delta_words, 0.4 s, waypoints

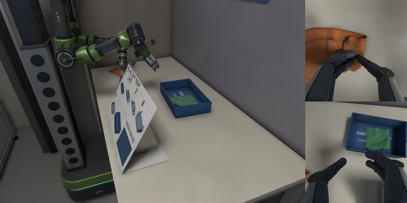R -12 423 1045, 47 87 15, 45 -9 -89, 42, tips 0 -30 145, 12 29 147, -12 29 146. L -215 599 1265, 1 100 4, -10 4 -99, 5, tips 0 11 145, 12 -11 146, -12 -10 146. Base. Camera 625, -2 53 85, 100 4 0

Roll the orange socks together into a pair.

R right 0 open 1t500500500i500500500m500501500 L away 1 tipnear 8 tipleft 1 open 5t500502500i500498501m500496501 B500500500
